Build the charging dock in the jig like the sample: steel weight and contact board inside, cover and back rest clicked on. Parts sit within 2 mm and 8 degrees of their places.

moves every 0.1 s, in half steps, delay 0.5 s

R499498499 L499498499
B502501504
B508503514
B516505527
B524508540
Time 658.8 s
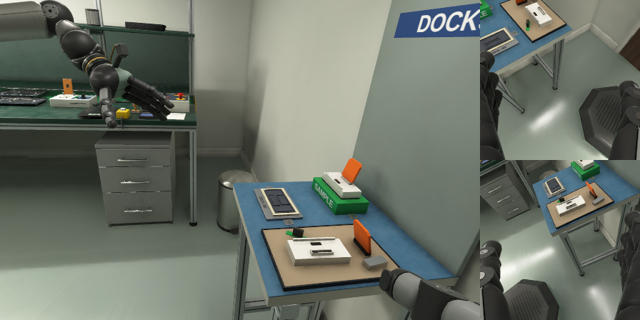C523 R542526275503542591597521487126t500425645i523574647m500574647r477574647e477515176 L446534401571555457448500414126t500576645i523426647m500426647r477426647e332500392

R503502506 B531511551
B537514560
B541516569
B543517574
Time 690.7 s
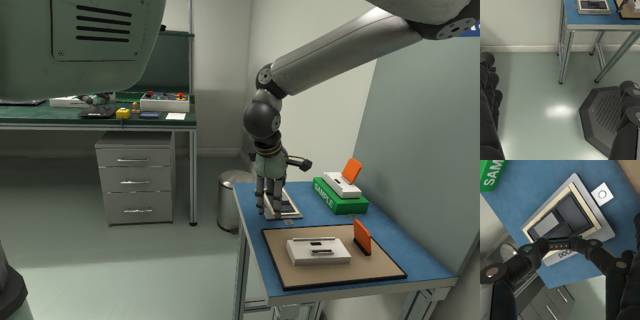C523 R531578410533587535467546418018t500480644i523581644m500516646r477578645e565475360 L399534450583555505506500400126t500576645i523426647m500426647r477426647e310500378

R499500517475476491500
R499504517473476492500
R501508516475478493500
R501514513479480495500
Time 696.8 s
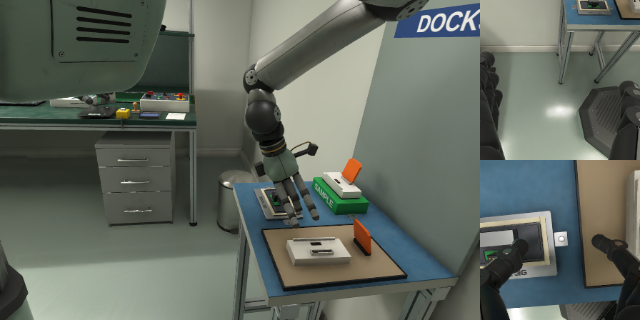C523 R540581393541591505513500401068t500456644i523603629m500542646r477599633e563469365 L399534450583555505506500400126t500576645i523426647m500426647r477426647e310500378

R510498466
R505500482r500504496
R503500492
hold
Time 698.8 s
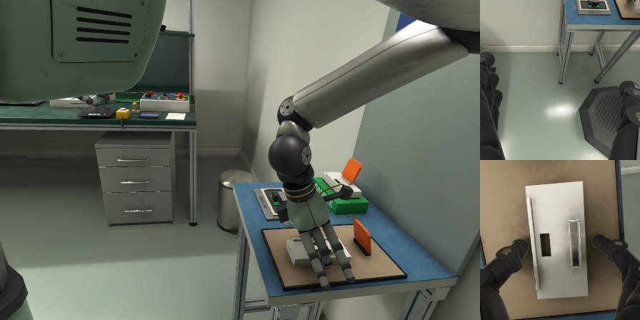C523 R548592367540592504511500401069t500456644i523603629m500542646r477597634e573480340 L399534450583555505506500400126t500576645i523426647m500426647r477426647e310500378

Rr500504496
R500500500501500499500t500504500m500496500
Rt500507500m500493500
Rt500510500m500490500
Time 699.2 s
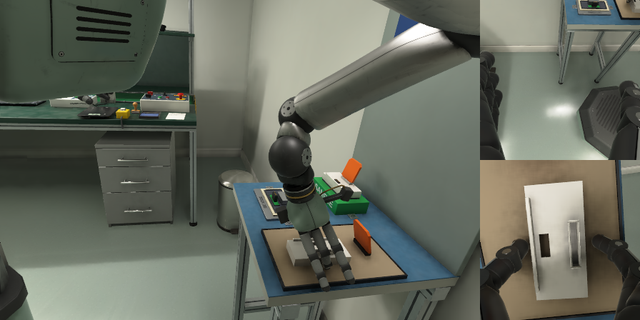C523 R548592367540592504511500401069t500456644i523603629m500542646r477598633e573481339 L399534450583555505506500400126t500576645i523426647m500426647r477426647e310500378

Rt500503500i500500501m500495500
Rt500516498i500497503m500477495r500502498
Rt500528492i500494505m500459484r500499501
Rt500538486i500492507m500448474r500496503
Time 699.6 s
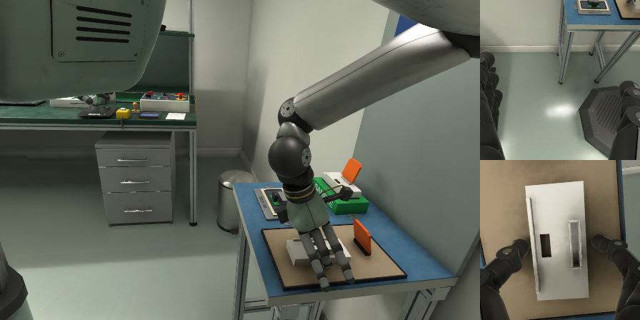C523 R548592367541591505511500401063t500459644i523603629m500540646r477599633e573481340 L399534450583555505506500400126t500576645i523426647m500426647r477426647e310500378

Ri500493505r500495504
Rt500539485i500495504m500447473r500495504
Ri500496503r500494504
Ri500494504r500496503
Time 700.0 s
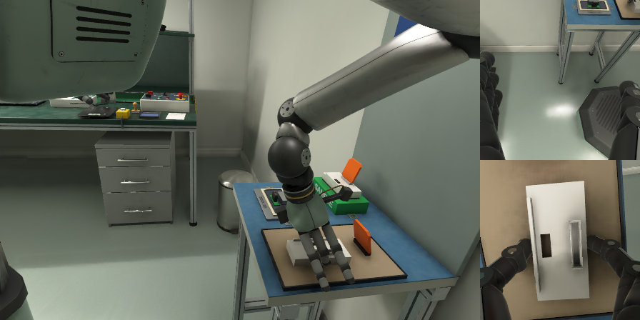C523 R548592367541591505511500401052t500464645i523599632m500533646r477597634e573481340 L399534450583555505506500400126t500576645i523426647m500426647r477426647e310500378

Ri500497502m500447472
Rr500497502
R500494500i500499501r500499501
R500484500
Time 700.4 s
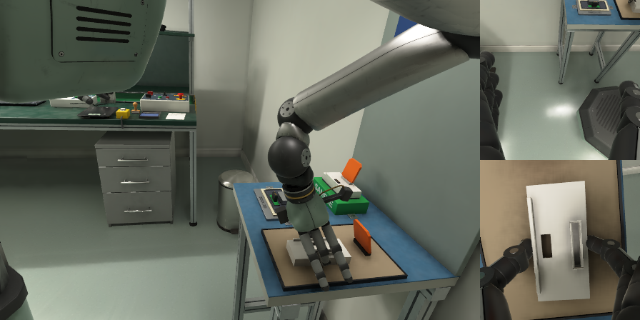C523 R548592367541591505511500401051t500465644i523592638m500533646r477592638e573481340 L399534450583555505506500400126t500576645i523426647m500426647r477426647e310500378

R498472504500494500500
R495462510500488500500i500501499
R494462520500480500500
R490472531500470500500
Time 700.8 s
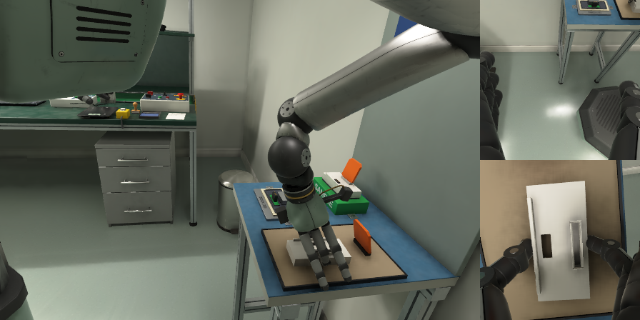C523 R548592367541591505511500401051t500465644i523588640m500533646r477588641e573481340 L399534450583555505506500400126t500576645i523426647m500426647r477426647e310500378

R490484536501464499500i500498501
R490494539500462500500i500496502
R490498539500464500500e508504476
R490498539501464501500i500496502e508506468
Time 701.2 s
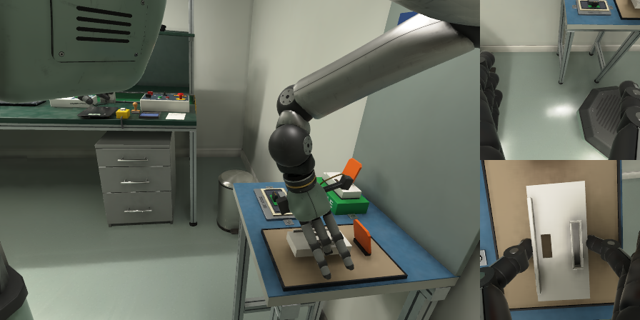C523 R547585370540591509520500402051t500465644i523588641m500533646r477588641e574477339 L399534450583555505506500400126t500576645i523426647m500426647r477426647e310500378

R490498536501462501500i500496502
R490496539501462501500
R489496538501464501500i500496502
R489498538501464501500e504506472
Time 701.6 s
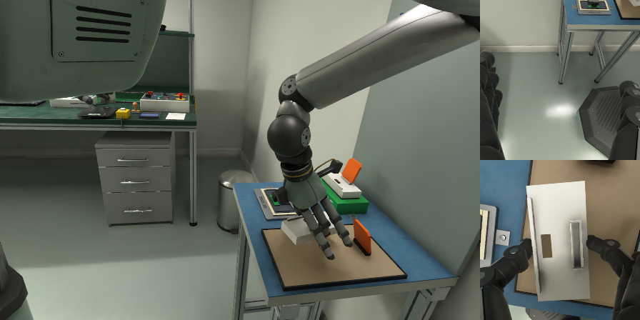C523 R545583379537591519546500411051t500465644i523585642m500533646r477587641e574476337 L399534450583555505506500400126t500576645i523426647m500426647r477426647e310500378

R490498539503462500500e502508470
R492498538501462499500e503502483
R490498539500462500500
R490498539501462501500
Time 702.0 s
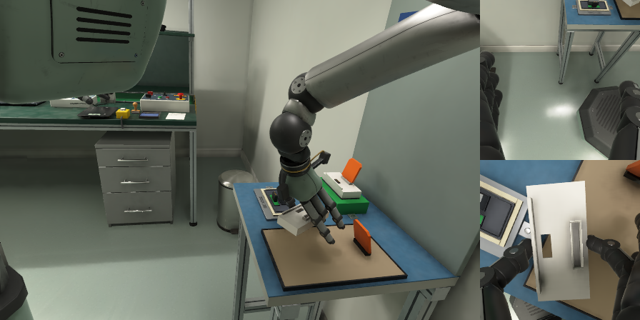C523 R543583388530591528568500427051t500465644i523581644m500533646r477587641e576475333 L399534450583555505506500400126t500576645i523426647m500426647r477426647e310500378

R492496541501462501500
R490496539501464501500
R490498539500464500500
R490498539500462500500
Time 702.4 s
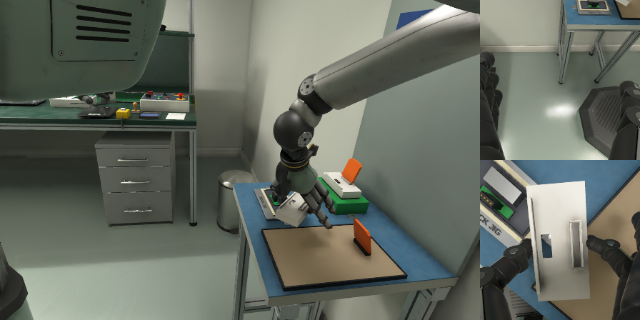C523 R541582397521591535586500449051t500465644i523580645m500533646r477587641e576476330 L399534450583555505506500400126t500576645i523426647m500426647r477426647e310500378

R490496539501462501500
R492496541501464501500
R492498538500466500500
R493498534500468500500
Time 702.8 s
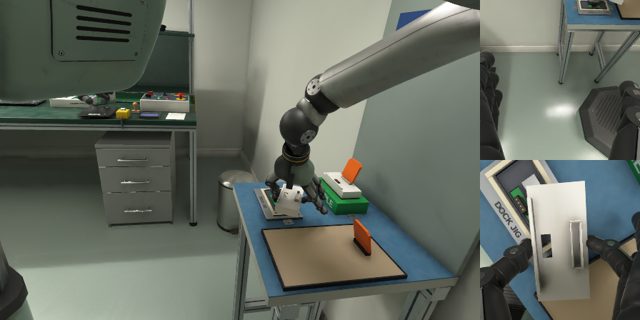C523 R538582407511591540597500474051t500465644i523579645m500533646r477587641e576474331 L399534450583555505506500400126t500576645i523426647m500426647r477426647e310500378

R495502527501474501500
R495512518501482501500
R497518508500490500500
R499516501
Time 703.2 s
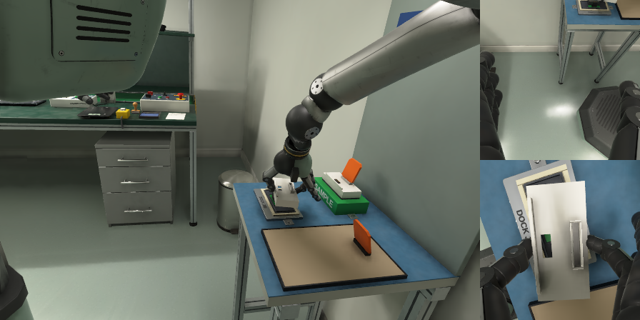C523 R536582416499591541600500502051t500465644i523579645m500533646r477587641e575473336 L399534450583555505506500400126t500576645i523426647m500426647r477426647e310500378

R499510499e498502507
R500506497e498498507
R501502499
R501500499
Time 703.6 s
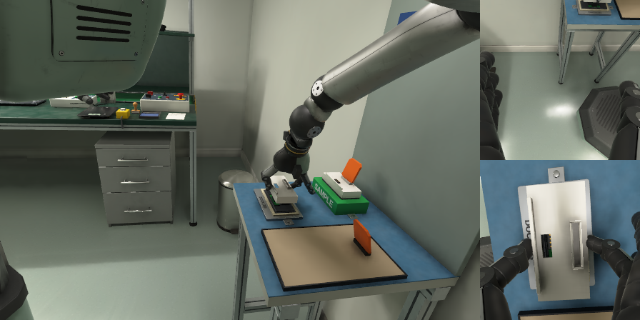C523 R535584420493591541599500516051t500465644i523579645m500533646r477587641e574474339 L399534450583555505506500400126t500576645i523426647m500426647r477426647e310500378

hold
hold
R500502497
R501506499
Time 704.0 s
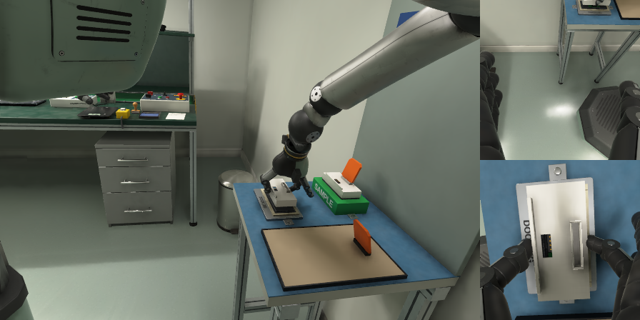C523 R535586421493591541599500516051t500465644i523579645m500533646r477587641e574474341 L399534450583555505506500400126t500576645i523426647m500426647r477426647e310500378

R501510499
R501510499
R500508497
R500506497
R500504497
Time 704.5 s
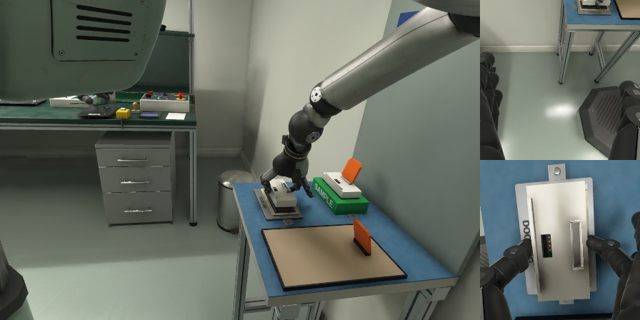C523 R535587421493591541599500516051t500465644i523579645m500533646r477587641e574475341 L399534450583555505506500400126t500576645i523426647m500426647r477426647e310500378

R500504497
R500504497
R500504497
hold
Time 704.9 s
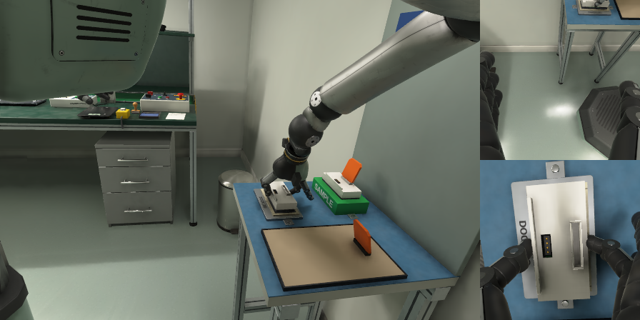C523 R535589421493591541599500516051t500465644i523579645m500533646r477587641e573476341 L399534450583555505506500400126t500576645i523426647m500426647r477426647e310500378

R500500500
hold
R500500497
R500500497
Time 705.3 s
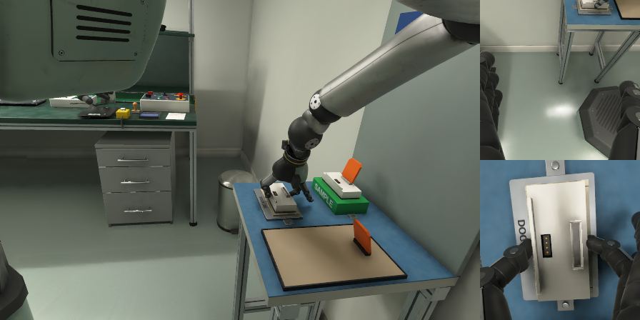C523 R535590420493591541599500516051t500465644i523579645m500533646r477587641e573477342 L399534450583555505506500400126t500576645i523426647m500426647r477426647e310500378

hold
hold
R499506499
R499510499
R500514500
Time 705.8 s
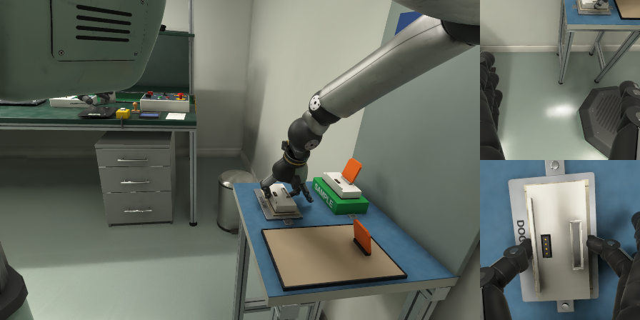C523 R535590421493591541599500516051t500465644i523579645m500533646r477587641e573477342 L399534450583555505506500400126t500576645i523426647m500426647r477426647e310500378

R500518500
R500522500
R500526500
hold
hold
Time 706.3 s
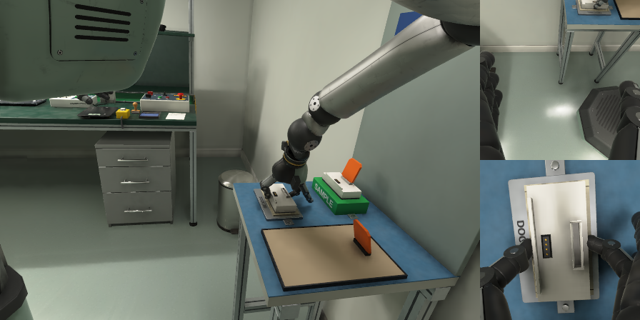C523 R535591421493591541599500516051t500465644i523579645m500534645r477587641e573477342 L399534450583555505506500400126t500576645i523426647m500426647r477426647e310500378

R501516499
R503508497
R503502497
R502498496
R500496497
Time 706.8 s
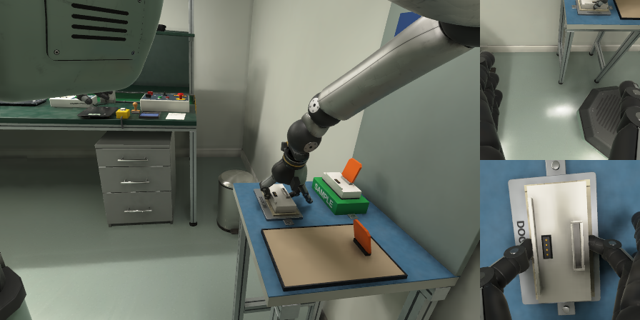C523 R535591421493591542599500516050t500466644i523579645m500534645r477587641e573478342 L399534450583555505506500400126t500576645i523426647m500426647r477426647e310500379

R500494497
hold
R501494499
hold
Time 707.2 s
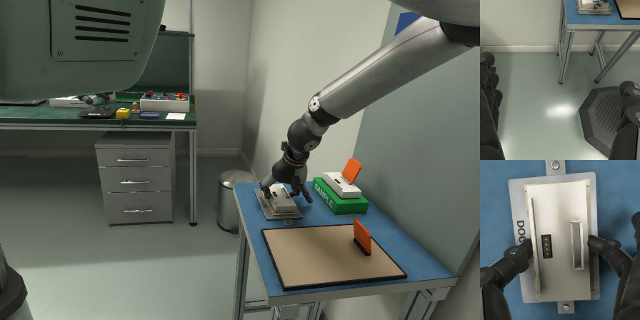C523 R535591421493591541599500516051t500466644i523579645m500534645r477587641e573477342 L399534450583555505506500400126t500576645i523426647m500426647r477426647e310500378

hold
hold
hold
R499500499
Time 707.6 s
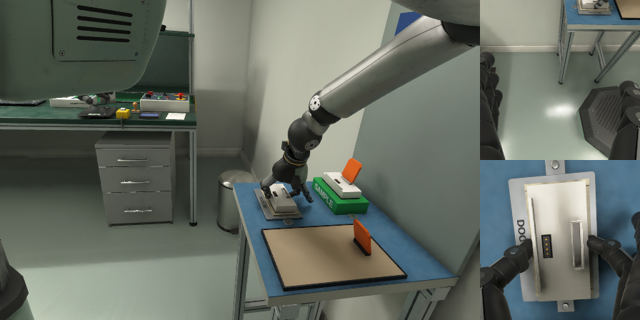C523 R535590420493591541599500516051t500466644i523579645m500534646r477587641e573477341 L399534450583555505506500400126t500576645i523426647m500426647r477426647e310500378

R499502499
R500502497
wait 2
Rt500520495m500470491
R500498497t500499500m500499500r500501500
Rm500500501
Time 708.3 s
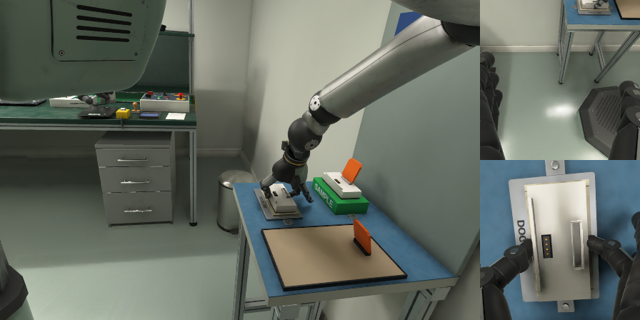C523 R535591421493591541599500516051t500466644i523579645m500534645r477587641e573477342 L399534450583555505506500400126t500576645i523426647m500426647r477426647e310500378

Rm500499500
Rt500500499m500499500
R501496499t500499500m500500499r500499501
Rt500496500i500502499m500504500r500499501
Rt500491501i500512493m500509500r500507495
R499498499t500491501i500516490m500508501
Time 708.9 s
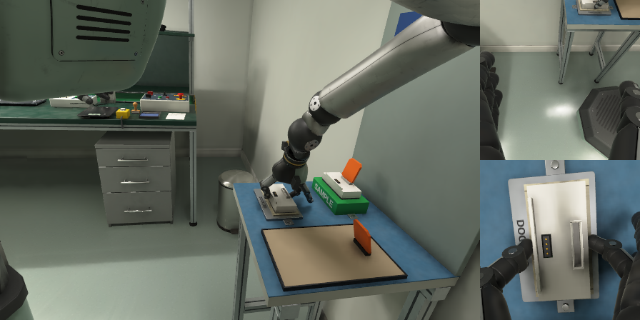C523 R535591421493591541599500516055t500463644i523579645m500536646r477588641e573477342 L399534450583555505506500400126t500576645i523426647m500426647r477426647e310500378

Rt500494501i500516489m500505501r500512491
Rt500498500i500512491m500501500
Ri500508494
R500494497i500505496
R500482497i500503498r500504496
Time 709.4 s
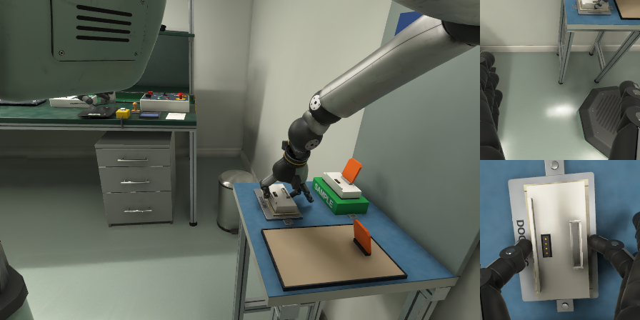C523 R535590421493591541599500516066t500458644i523585642m500541646r477590640e573477341 L399534450583555505506500400126t500576645i523426647m500426647r477426647e310500378

R502464496500502500500e504476496
R506446492499506499500i500501499
R513446482496516498500r500504496
R524460473493526501500r500504496
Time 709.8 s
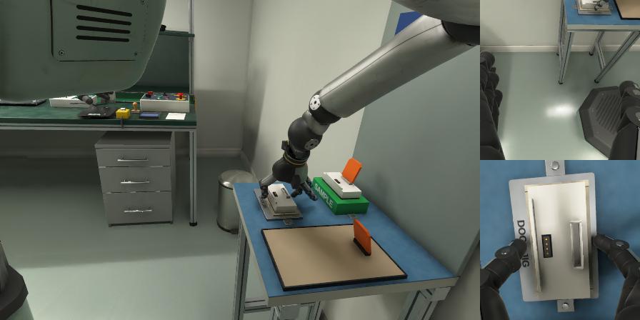C523 R535590421493591541599500516072t500454645i523600631m500544646r477599632e573477341 L399534450583555505506500400126t500576645i523426647m500426647r477426647e310500378

R530476464493534501500i500503497
R531486463492536500500
R530492461492536500500
R528492463494536500500
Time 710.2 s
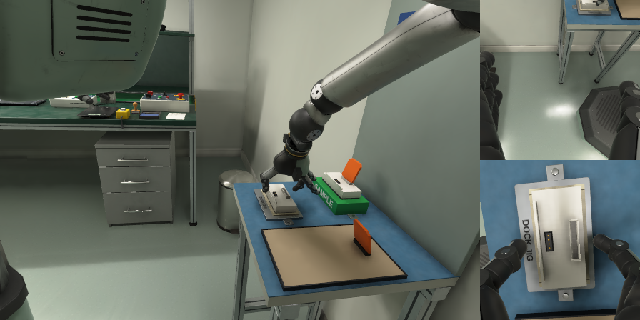C523 R536581419495591541599500513072t500454645i523602630m500544646r477599632e575471338 L399534450583555505506500400126t500576645i523426647m500426647r477426647e310500378

R531494463496536498500
R531494463496536498500i500503497r500504496
R530494464497536497500
R531494463499536496500e502490493
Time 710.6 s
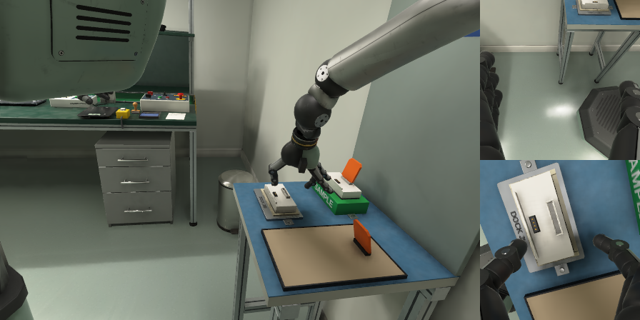C523 R543577412504593535599501488072t500454645i523600631m500544646r477599633e576468334 L399534450583555505506500400126t500576645i523426647m500426647r477426647e310500378

R530494461499536496500e500490494
R530494461499536496500r500504496e502498490
R531494463499536496500
R530494461500536494500
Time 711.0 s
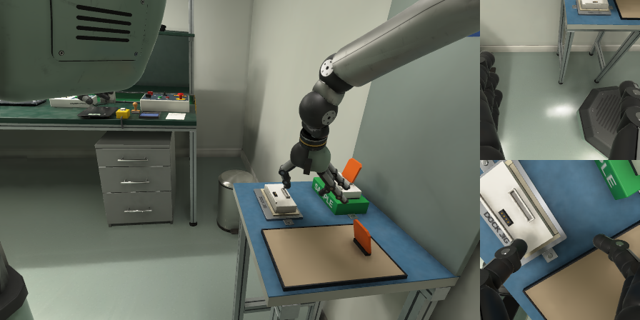C523 R549576404513594530592499461072t500454645i523601631m500544646r477599633e577468330 L399534450583555505506500400126t500576645i523426647m500426647r477426647e310500378

R530494461502536493500
R530494461503534492500r500504496
R531494463503534492500
R528494463504536493500
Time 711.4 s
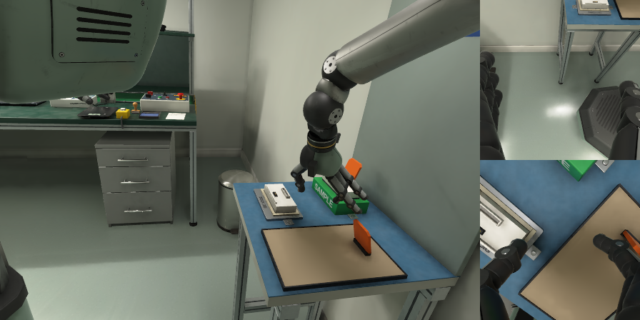C523 R556575396523594525578497438072t500454645i523601631m500544646r477598633e577467327 L399534450583555505506500400126t500576645i523426647m500426647r477426647e310500378

R528494463506536492500
R530496464506534492500r500504496
R528496466506532492500
R525496468506530492500
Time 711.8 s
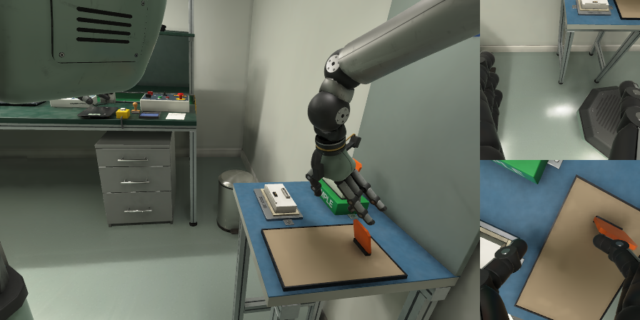C523 R563574388533592519559495419072t500454645i523601631m500544646r477598633e578467324 L399534450583555505506500400126t500576645i523426647m500426647r477426647e310500378

R519496474507524493500
R516496479506520495500r500504496
R510498485503514494500e500496511
R507498490502508496500
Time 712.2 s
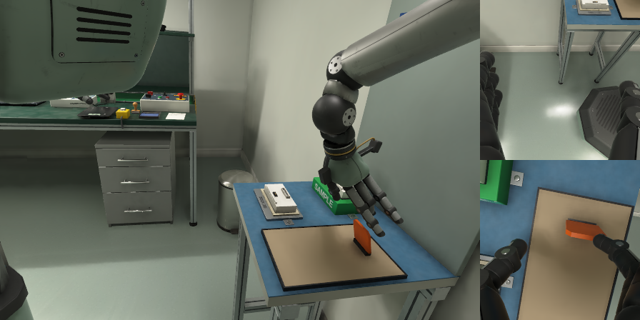C523 R570573381542590513535497407072t500454645i523601631m500544646r477598633e578468322 L399534450583555505506500400126t500576645i523426647m500426647r477426647e310500378

hold
R502500496500502500500
Rr500504496
hold
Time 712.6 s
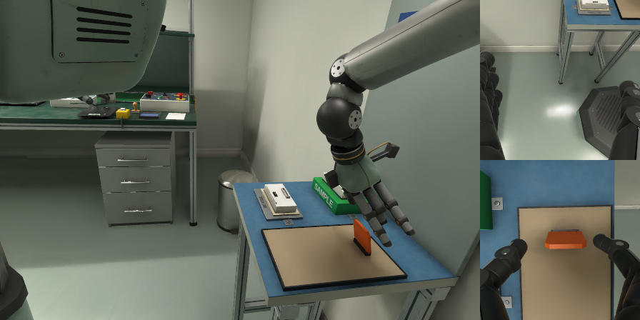C523 R574572375548587509518500402072t500454645i523601631m500544646r477598634e578468321 L399534450583555505506500400126t500576645i523426647m500426647r477426647e310500378

R499498499
R497504497t500502500i500502498m500497500r500505495
R494516497502498496500t500507500i500500499m500489499r500504497
R494528497t500503500i500502498m500496500r500505495
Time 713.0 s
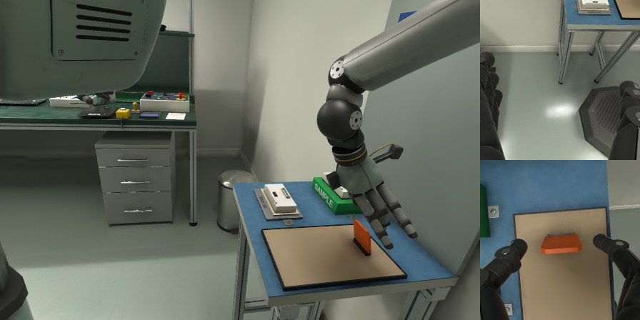C523 R575572375549587508516500401072t500454645i523601631m500544646r477597634e578468322 L399534450583555505506500400126t500576645i523426647m500426647r477426647e310500378

R497538497502500496500t500500501i500504496m500502500r500504496
R497540497502500496500t500498500i500504496r500503497
R497534497
R499524499i500504496e499520499
R499518499i500504496e500522489
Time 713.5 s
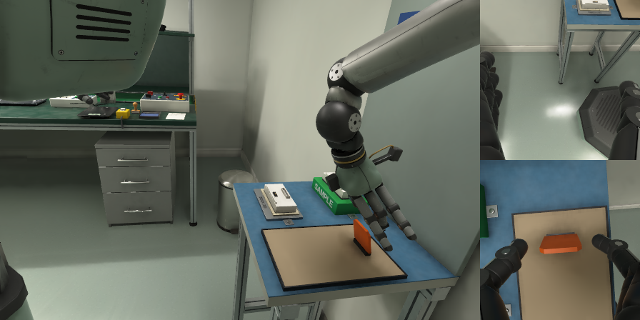C523 R574574374551586509516500401063t500457645i523599632m500538646r477599633e577470323 L399534450583555505506500400126t500576645i523426647m500426647r477426647e310500378

R500512497i500504496
R500506497
R499504499
hold
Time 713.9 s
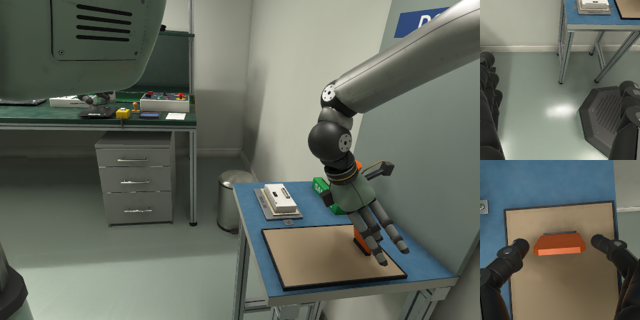C523 R574582374553585509516500401068t500456645i523599633m500542646r477602629e577475326 L399534450583555505506500400126t500576645i523426647m500426647r477426647e310500378

Ri500504496
hold
hold
Rt500504500m500496500
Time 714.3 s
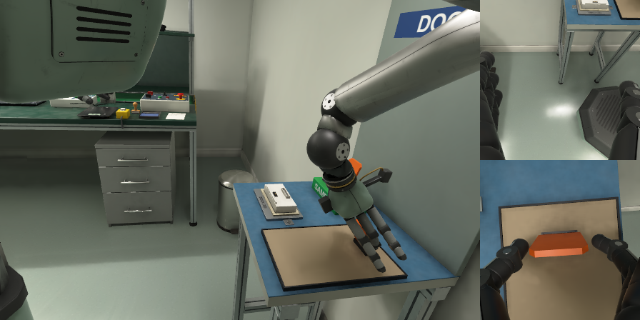C523 R574585374553585509516501401068t500456645i523598633m500542646r477602629e577477325 L399534450583555505506500400126t500576645i523426647m500426647r477426647e310500378

Rt500507500m500493500
Rt500510500m500490500
Rt500504500m500494500
Rt500516497i500502498m500477495r500496503
Rt500529492i500499500m500459484r500494505
Rt500538486i500497503m500448474r500494505
Ri500496503r500494505
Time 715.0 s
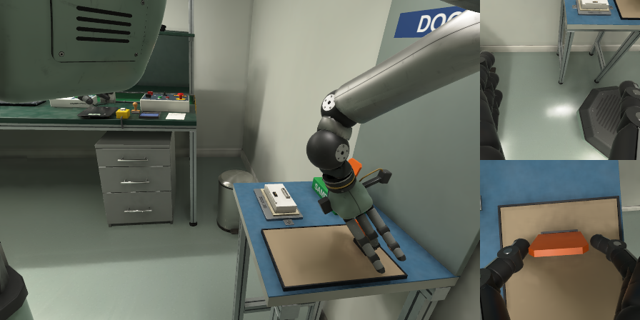C523 R574585374552585509516501401060t500460645i523598633m500538646r477602629e577477325 L399534450583555505506500400126t500576645i523426647m500426647r477426647e310500378

Rt500539484i500496502m500447472r500494505
Rt500538485i500496502r500493505
Ri500494504r500493504
Ri500493504r500493504
